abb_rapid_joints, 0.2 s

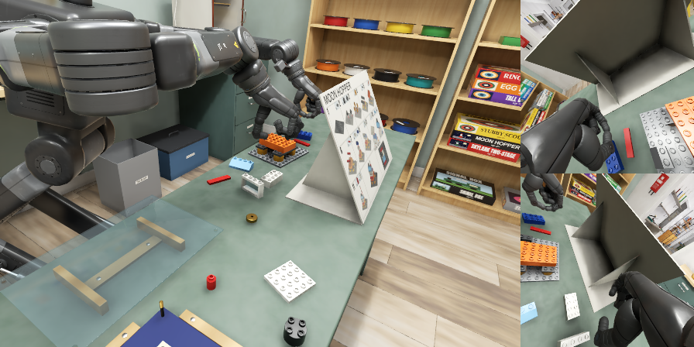R joints 107 42 -94 114 62 -71 67, 532 -101 897, 1 -1 -100, 98 20 1, 24, tips 17 19 106, 16 74 108, 6 43 74, -10 40 66, -22 39 59. L joints 95 46 -86 86 72 -57 25, 643 225 852, 0 0 -100, -94 34 0, 0, tips 17 -40 107, 19 -52 108, 6 -44 74, -10 -40 66, -21 -39 60. Torso joints 189. Base. Camera 492 -760 1173, 1 87 -49, 100 3 8
T_ROB_R: MoveAbsJ [107.3,41.7,-94.4,114.2,61.8,-71.3,66.9], vmax, fine, tool0;
T_ROB_R: g_MoveTo 24.5;
T_ROB_R: Set_thumb [16.6,19.2,106.3];
T_ROB_R: Set_index [16.4,74.3,107.8];
T_ROB_R: Set_middle [6.3,43.1,73.9];
T_ROB_R: Set_ring [-9.8,40.5,66.1];
T_ROB_R: Set_little [-21.6,39.0,59.1];
T_ROB_L: MoveAbsJ [95.2,46.0,-86.2,86.1,72.2,-56.6,24.5], vmax, fine, tool0;
T_ROB_L: g_MoveTo 0.0;
T_ROB_L: Set_thumb [17.4,-40.1,107.0];
T_ROB_L: Set_index [19.0,-52.3,108.1];
T_ROB_L: Set_middle [6.4,-43.8,74.2];
T_ROB_L: Set_ring [-9.9,-40.0,65.7];
T_ROB_L: Set_little [-21.5,-39.2,59.7];
Set_torso [189.0];
Set_base [0.0,0.0,0.0];

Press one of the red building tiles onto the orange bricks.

T_ROB_R: g_MoveTo 24.4;
T_ROB_R: Set_thumb [16.1,19.0,106.6];
T_ROB_R: Set_index [16.1,74.5,107.8];
T_ROB_R: Set_middle [6.3,42.8,73.2];
T_ROB_R: Set_ring [-9.9,40.6,66.1];
T_ROB_R: Set_little [-21.0,39.2,58.4];
T_ROB_L: MoveAbsJ [92.3,46.5,-85.9,85.0,74.3,-53.2,17.8], vmax, fine, tool0;
T_ROB_L: Set_thumb [17.4,-41.7,104.9];
T_ROB_L: Set_index [20.0,-48.3,106.1];
T_ROB_L: Set_middle [6.4,-43.8,71.2];
T_ROB_L: Set_ring [-9.9,-40.0,62.7];
T_ROB_L: Set_little [-20.5,-39.2,56.7];
